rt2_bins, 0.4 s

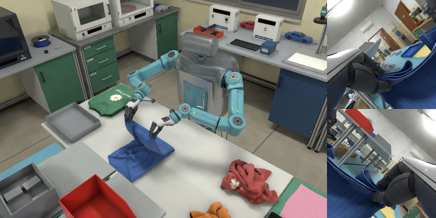R 635 -105 213, 58 15 -80, 78 20 60, 0, tips 15 35 125, 21 49 125, 8 51 127. L 638 96 212, 57 -16 -80, -78 21 -59, 0, tips 16 -37 126, 23 -51 126, 6 -51 127. Base. Camera 1348 913 1204, -56 -57 -60, -69 72 -4

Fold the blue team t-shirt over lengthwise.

0 152 127 101 123 154 127 255 128 128 128 128 128 128 128 128 128 152 126 102 135 153 127 254 128 128 128 128 128 128 128 128 128 128 128 128
